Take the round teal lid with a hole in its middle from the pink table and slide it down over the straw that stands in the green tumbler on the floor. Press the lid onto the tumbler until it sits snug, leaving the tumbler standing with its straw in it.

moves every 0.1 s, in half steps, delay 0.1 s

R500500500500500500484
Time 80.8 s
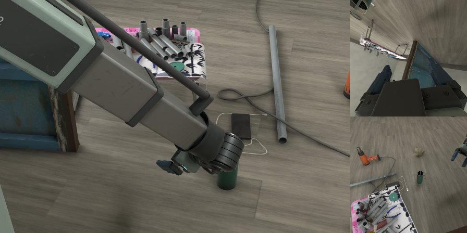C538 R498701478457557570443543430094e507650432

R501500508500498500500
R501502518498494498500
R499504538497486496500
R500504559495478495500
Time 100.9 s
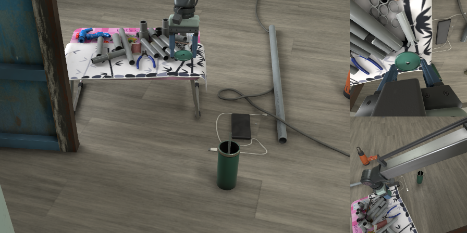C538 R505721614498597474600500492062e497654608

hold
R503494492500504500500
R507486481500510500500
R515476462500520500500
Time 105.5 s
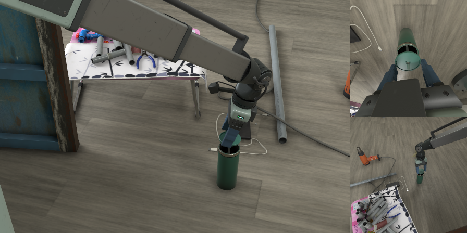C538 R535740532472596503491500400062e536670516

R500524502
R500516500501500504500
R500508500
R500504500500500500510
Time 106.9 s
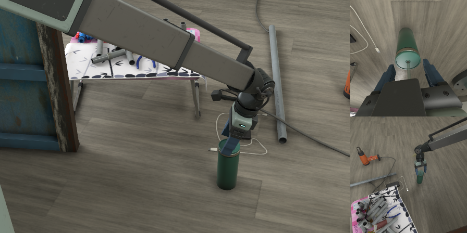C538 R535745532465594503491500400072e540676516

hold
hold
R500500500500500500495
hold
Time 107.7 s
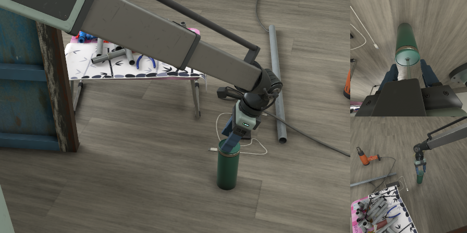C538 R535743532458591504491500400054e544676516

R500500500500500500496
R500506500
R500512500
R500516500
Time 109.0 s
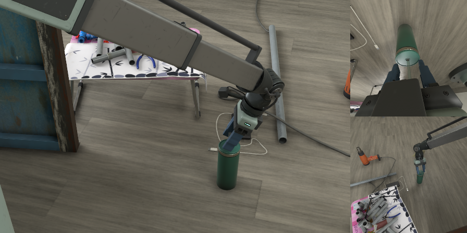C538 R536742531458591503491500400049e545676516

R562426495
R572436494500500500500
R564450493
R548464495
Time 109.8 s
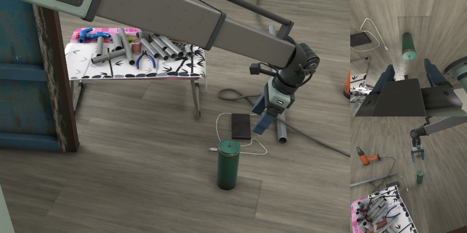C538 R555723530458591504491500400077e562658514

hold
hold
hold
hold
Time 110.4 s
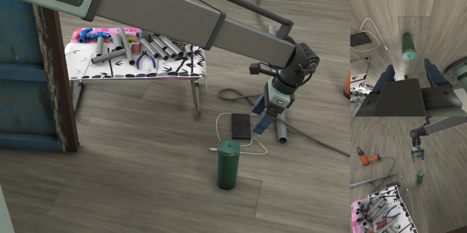C538 R555723530459591504491500400077e562658514

done
